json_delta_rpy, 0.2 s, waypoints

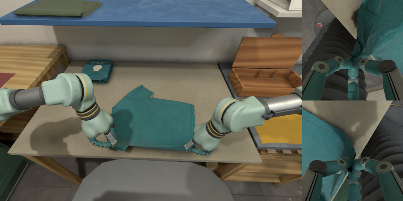R 333 -143 57, 0 25 -97, -99 14 4, 0, tips 0 -10 144, 4 4 141, -6 5 142. L 312 158 115, -16 -22 -96, 98 -13 -14, 0, tips 0 10 144, 5 -5 142, -5 -1 141. Base. Head 3 49. Camera 103 4 594, 66 3 -75, 5 -100 0

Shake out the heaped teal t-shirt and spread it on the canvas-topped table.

{"right": {"position": {"x": 7.1, "y": -1.3, "z": 2.3}, "rotation": {"roll": 0.0, "pitch": 1.1, "yaw": 0.6}, "grip": 0.09, "thumb": {"thumb_x": 0.0, "thumb_y": 18.5, "thumb_z": -11.7}, "index": {"index_x": -19.7, "index_y": -12.0, "index_z": -15.9}, "middle": {"middle_x": 20.2, "middle_y": -12.7, "middle_z": -16.5}}, "left": {"position": {"x": 21.4, "y": -3.4, "z": 10.3}, "rotation": {"roll": 0.3, "pitch": 0.3, "yaw": 0.0}, "grip": 0.10, "thumb": {"thumb_x": 0.0, "thumb_y": -18.8, "thumb_z": -12.1}, "index": {"index_x": -21.4, "index_y": 14.2, "index_z": -18.1}, "middle": {"middle_x": 20.0, "middle_y": 10.1, "middle_z": -16.4}}, "base": {"forward": -0.2, "left": 0.0, "turn_left": 0.0}}
